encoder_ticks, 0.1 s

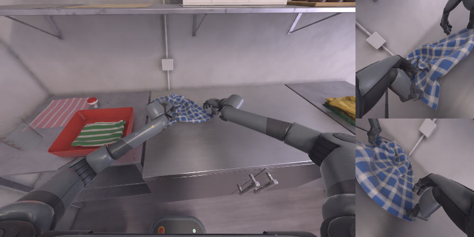R joints 53 58 -69 86 50 -27 33, 716 -204 24, 20 7 -98, 89 41 21, 51, tips 16 14 123, 27 82 124, 6 82 125, -16 81 121. L joints 36 31 -47 93 12 -54 45, 675 53 35, 26 -6 -96, -92 28 -26, 48, tips 17 -15 123, 26 -79 124, 6 -80 124, -15 -79 121. Torso joints 671. Base. Head 0 46. Camera 130 0 558, 70 0 -72, 0 -100 0
2650,2708,1264,3032,2613,1742,2424,51,16,14,123,27,82,124,6,82,125,-16,81,121,2461,2396,1511,3106,2187,1436,2562,48,17,-15,123,26,-79,124,6,-80,124,-15,-79,121,671,0,0,2048,2049,2569

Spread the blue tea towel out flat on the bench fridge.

2733,2714,1184,2999,2869,1779,2191,52,17,13,123,27,81,124,6,81,125,-16,80,121,2509,2395,1498,3081,2294,1409,2498,49,17,-14,123,26,-79,124,6,-80,124,-15,-79,121,672,0,0,2048,2051,2569
